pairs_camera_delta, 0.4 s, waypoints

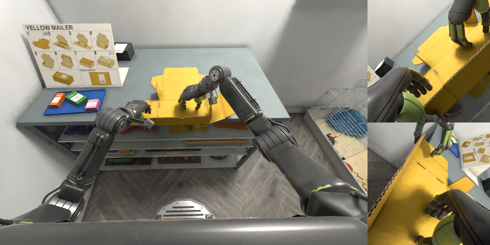R 33 -75 697, 3 50 87, -99 -10 9, 45, tips 15 16 125, 21 75 125, 4 77 125, -12 78 122, -28 80 110. L -167 -21 632, 4 39 92, -18 91 -38, 47, tips 15 -16 125, 21 -78 125, 4 -77 125, -12 -78 122, -28 -80 109. Base. Head -1 54. Camera 535, 0 -59 -81

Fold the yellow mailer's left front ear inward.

R: position x=+3 y=+8 z=+8 rotation rx=+0.0 ry=+1.7 rz=-0.3 grip=+3 thumb thumb_x=+0 thumb_y=+0 thumb_z=+0 index index_x=+0 index_y=+5 index_z=+1 middle middle_x=+0 middle_y=+1 middle_z=+0 ring ring_x=+0 ring_y=+0 ring_z=+0 little little_x=+0 little_y=+0 little_z=+0 | L: position x=+19 y=-36 z=+22 rotation rx=-2.0 ry=+9.9 rz=+10.4 grip=-1 thumb thumb_x=+0 thumb_y=-1 thumb_z=+0 middle middle_x=+0 middle_y=-1 middle_z=+0 ring ring_x=+0 ring_y=-1 ring_z=+0 little little_x=+0 little_y=+0 little_z=+0 | base forward=+0 left=+0 turn_left=+0.0
